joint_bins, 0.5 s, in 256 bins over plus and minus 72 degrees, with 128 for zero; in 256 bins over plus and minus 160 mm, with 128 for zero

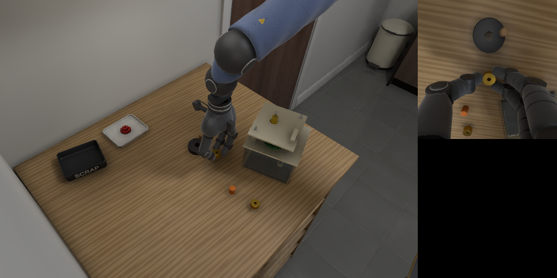R joints 122 20 -127 108 -57 20 -92, 728 -55 43, 0 0 -100, -5 -100 0, 15, tips 0 -19 176, 15 17 178, -15 18 178. Torso joints 592. Base. Camera 386 428 754, 41 -53 -74, -77 -63 3

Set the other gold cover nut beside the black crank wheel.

126 128 127 128 129 126 130 1 128 126 129 128 130 129 128 130 129 129 128 128 128
